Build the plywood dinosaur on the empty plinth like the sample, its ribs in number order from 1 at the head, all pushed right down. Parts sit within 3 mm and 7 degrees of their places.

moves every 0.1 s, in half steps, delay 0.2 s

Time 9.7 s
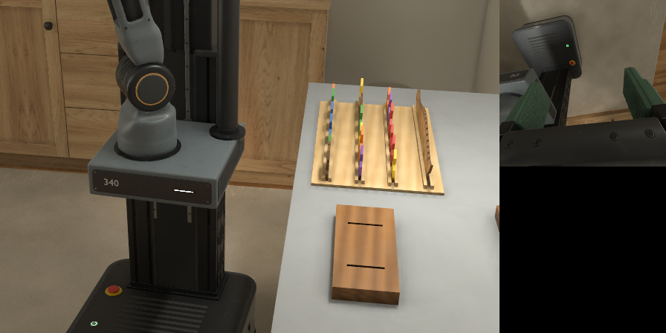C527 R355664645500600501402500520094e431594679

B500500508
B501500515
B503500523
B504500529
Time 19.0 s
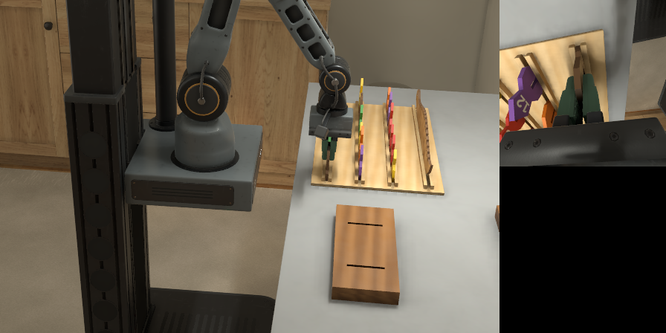C527 R550709669499600501401499512006e496595671

R500436500
R500412500
R499402498
R500406493500498500500
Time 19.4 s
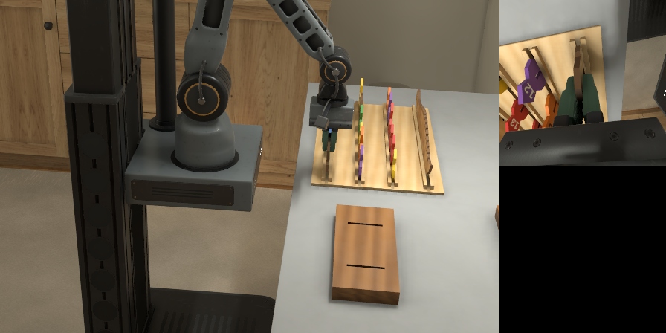C527 R550701669500600500401500512006e489593672

R500434473500488500500
R501466450498478501500
R503492433498470501500
R504506425500464500500
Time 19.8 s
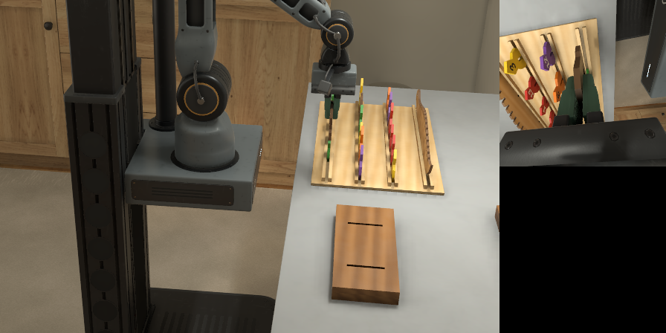C527 R550682666500600501400500508006e476593673

R503512419500462500500
R503514416498462501500
R505516412497464500500
R504520410497464500500
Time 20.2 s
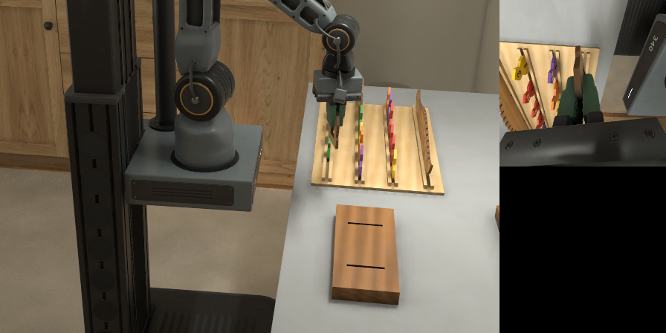C527 R550681651500600501401500483006e479593673

R503520413500462500500
R505520415500462500500
R505520415497462500500
R503518416497462500500
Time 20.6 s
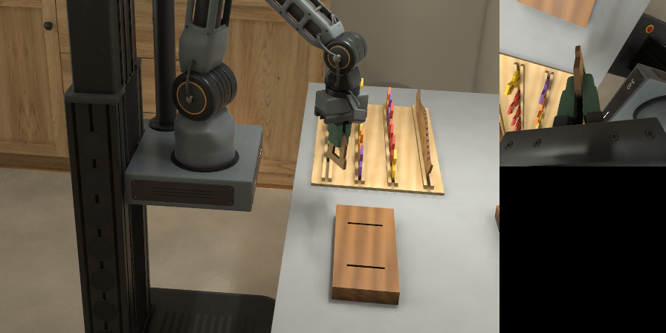C527 R551684632499600501410500457006e487593668

R503518416500462500500
R505520415500464500500
R503520416497464500500
R503518416497462500500
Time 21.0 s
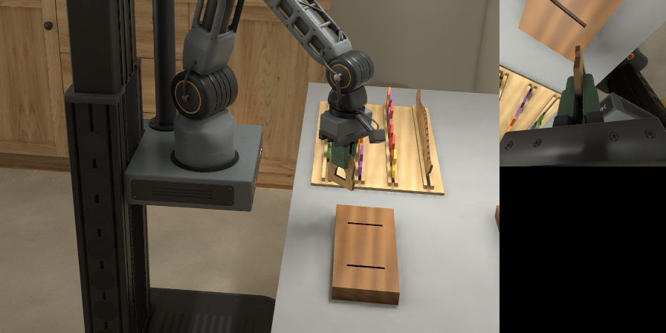C527 R551688614499600501426500433006e495595660

R503518416500462500500
R503520416500462500500
R503518416499464498500
R504518418497464500500
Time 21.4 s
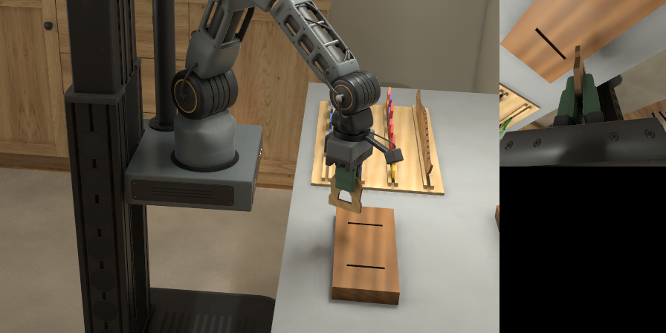C527 R552692594499600501450500413006e503601646

R504518418498462501500
R504518420500464500500
R501514437499472498500
R501510457499480498500
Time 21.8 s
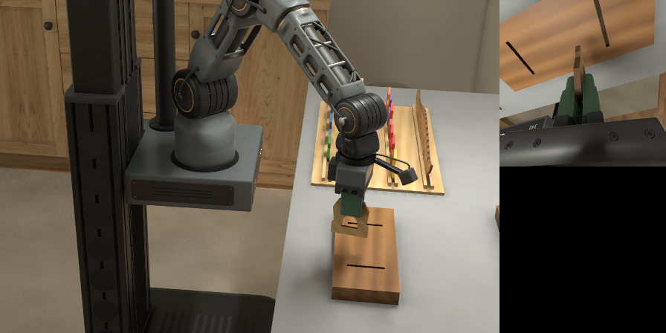C527 R552695578499600500473500404006e507607637

R502506479
hold
R500502500498500501500
hold
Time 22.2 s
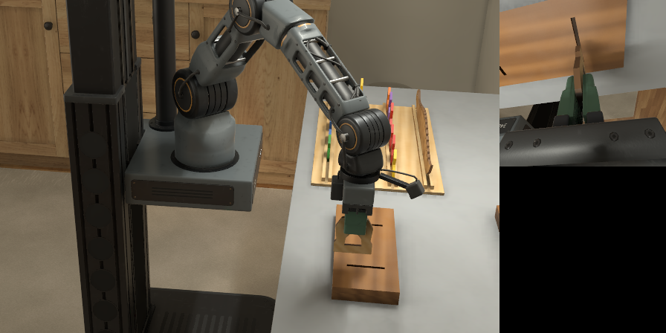C527 R553697568500600500488500401006e509612630

R501502502
hold
hold
R508508501498500501500
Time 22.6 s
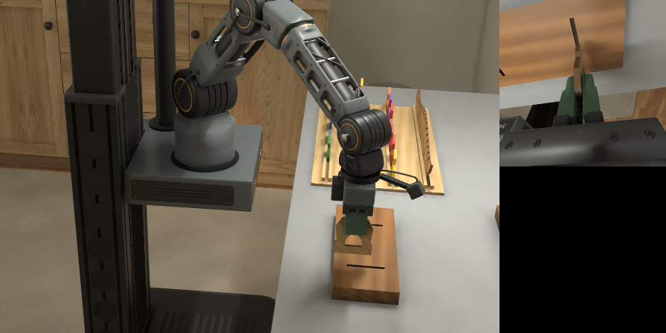C527 R553697568500600500488500401006e509612630

R520516503494500505500
R531524505490500507500
R534528505488500507500
R524526502489500505500
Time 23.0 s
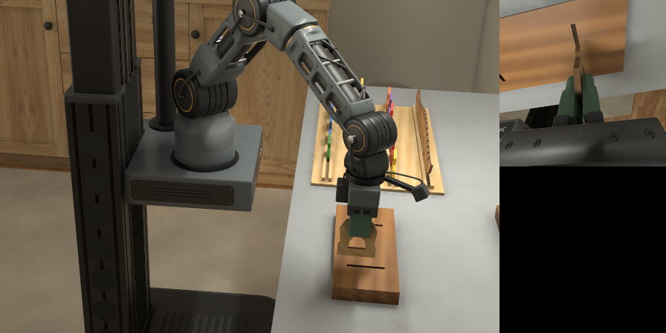C527 R556699568497600497488496401006e511612630

R512522503494500505500
R504516502
R501510502
hold
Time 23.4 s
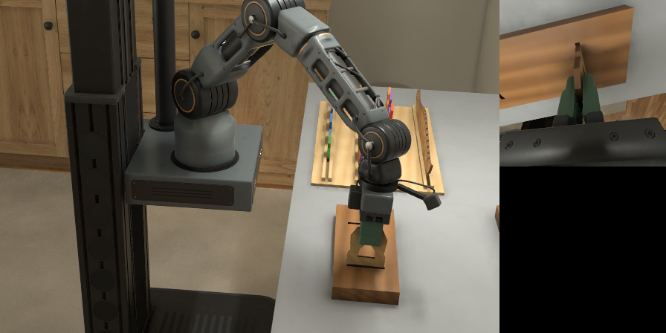C527 R560704569493599491489490401006e515615630

R500504503
R501504504
R504504505
R504504502507500500500
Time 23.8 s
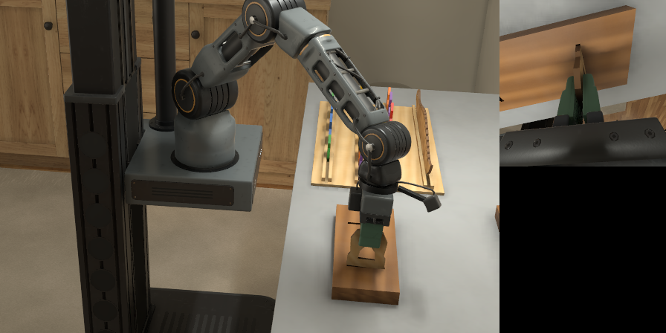C527 R560704569493599490489489401006e515615630

R505506496513500498500
R500508493514500492500
R497508492512500489500
R495510494
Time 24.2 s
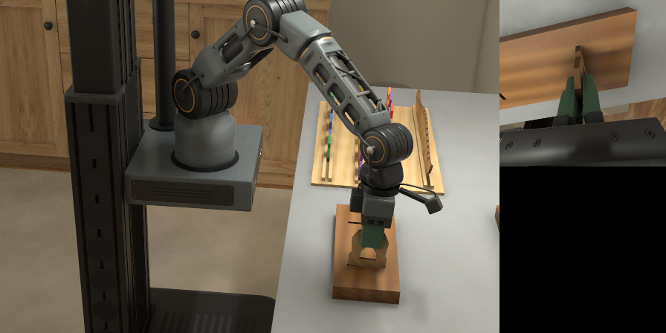C527 R561705569494600496488495401006e516617629

R495512496502500496500
R496514498
R497512500
hold
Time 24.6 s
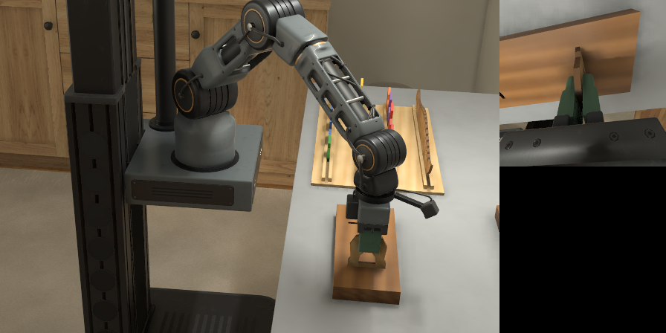C527 R560706568500600501489501401006e515618627

R500506500
hold
hold
R500502500
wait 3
R500502500500500500514
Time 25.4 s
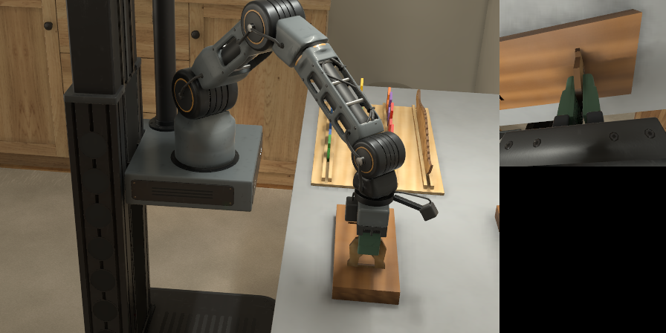C527 R560707568500600501489501401006e515618626

hold
hold
hold
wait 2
R500496500
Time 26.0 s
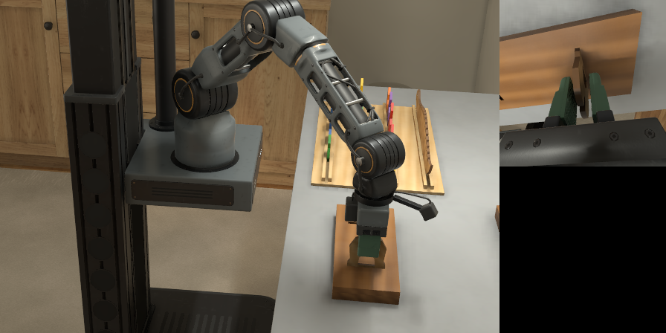C527 R560707568500600501488501401020e515618626

R500482500
R498460504500502500500
R499432516500504500500
R503428538500510500500
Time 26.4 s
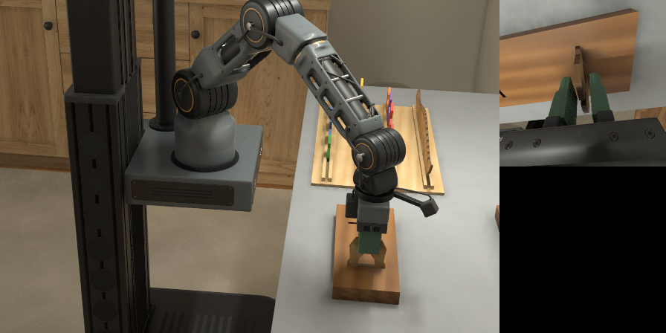C527 R560704568500600501488501401020e514617627

R507458574500518500500
R510490602500526500506
R513504612500528500500
R513504612500528500500
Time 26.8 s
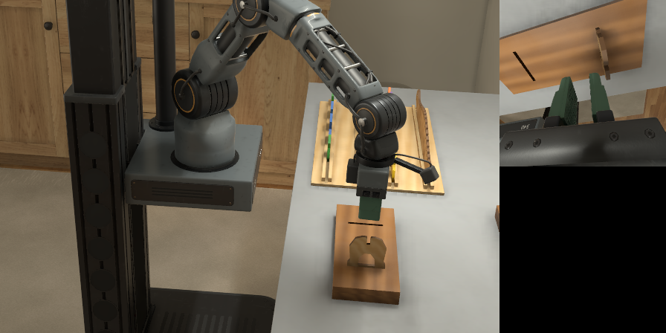C527 R561693579500600500478500402020e511609635

R511504613501528502500
R511504613503528500500
R513506612502530499500
R511504613500530500500
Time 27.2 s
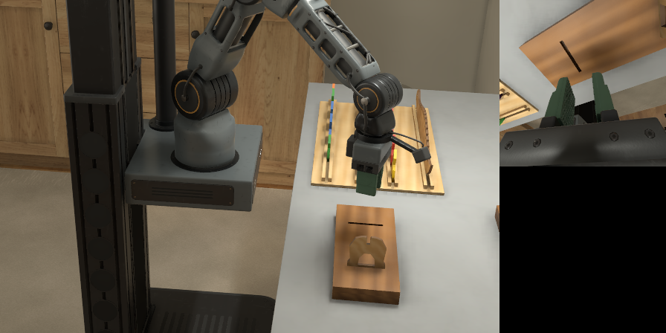C527 R563693604499600500458500409026e507602649

R511504613500528500500
R513504612502528499500
R511504611502528499500
R511504613503528500500
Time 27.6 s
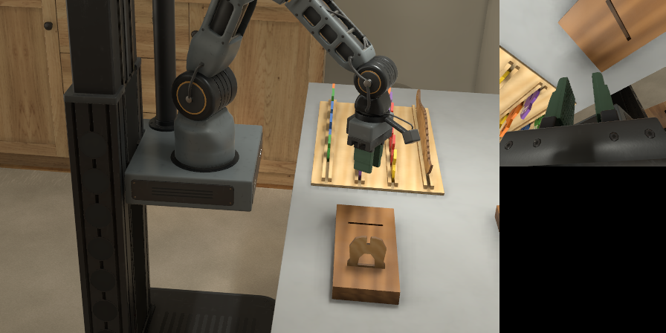C527 R566693631500600499437499422026e503597661

R511504613503528500500
R513504612502530499500
R514504614500530500500
R514504614501528502500
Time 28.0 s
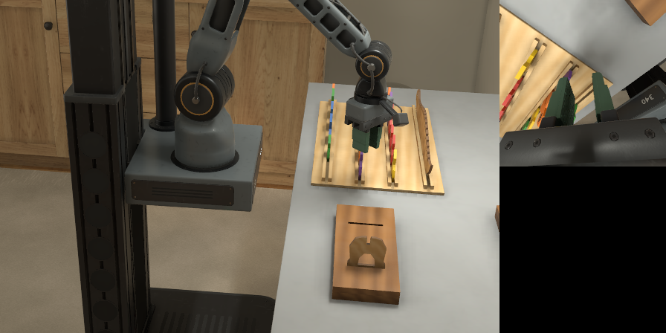C527 R568694655500600500422500438026e501596668

R513504612503528500500
R513504612502528499500
R512504615502528499500
R512504615502528499500
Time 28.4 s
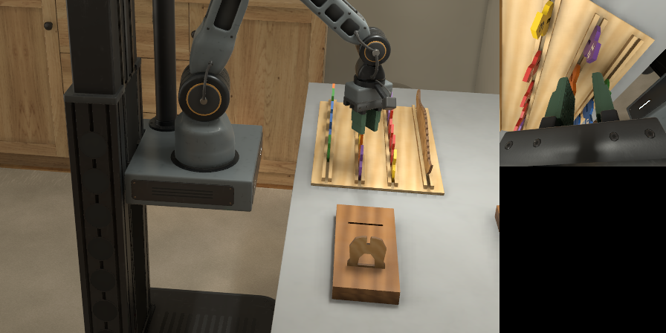C527 R570694676499600500412499453026e502596673

R512504615502530499500
R512504615503528500500
R512504615503528500500
R512504615501528502500
